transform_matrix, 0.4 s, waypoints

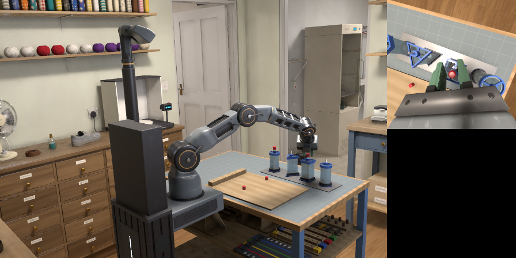R 723 -168 149, 51 25 -82, 45 -89 1, 26. Base. Camera -852 -1131 695, 64 74 -22, 75 -66 -6
matrix: 0.730 0.451 0.514 0.723 0.373 -0.892 0.254 -0.168 0.573 0.007 -0.820 0.149; gripper: 0.026
base: 0.000 0.000 0.000

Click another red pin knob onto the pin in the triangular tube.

matrix: 0.730 0.451 0.514 0.722 0.373 -0.893 0.253 -0.167 0.573 0.007 -0.820 0.159
